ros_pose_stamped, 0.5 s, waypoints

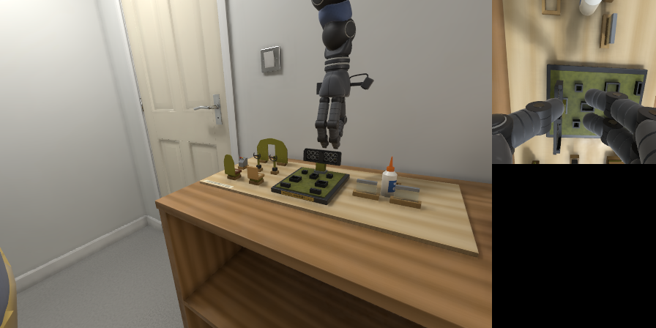R 808 -213 136, -4 -1 -100, -100 6 4, 22, tips 0 -23 177, 15 22 178, -15 22 178. Base. Camera 170 -375 277, 77 57 -30, 57 -82 -7
pose: {position: {x: 0.8077, y: -0.2127, z: 0.1361}, orientation: {x: 0.687, y: -0.727, z: -0.013, w: 0.019}}
gripper: {position: 0.0222}
thumb: {thumb_x: 0.0000, thumb_y: -0.0231, thumb_z: 0.1766}
index: {index_x: 0.0152, index_y: 0.0216, index_z: 0.1780}
middle: {middle_x: -0.0152, middle_y: 0.0217, middle_z: 0.1779}
base: {forward: 0.0000, left: 0.0000, turn_left: 0.000}

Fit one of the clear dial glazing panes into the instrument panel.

pose: {position: {x: 0.7485, y: -0.3035, z: 0.1170}, orientation: {x: 0.693, y: -0.721, z: 0.001, w: 0.000}}
gripper: {position: 0.0221}
thumb: {thumb_x: 0.0000, thumb_y: -0.0232, thumb_z: 0.1766}
index: {index_x: 0.0152, index_y: 0.0213, index_z: 0.1779}
middle: {middle_x: -0.0152, middle_y: 0.0215, middle_z: 0.1779}
base: {forward: 0.0000, left: 0.0000, turn_left: 0.001}
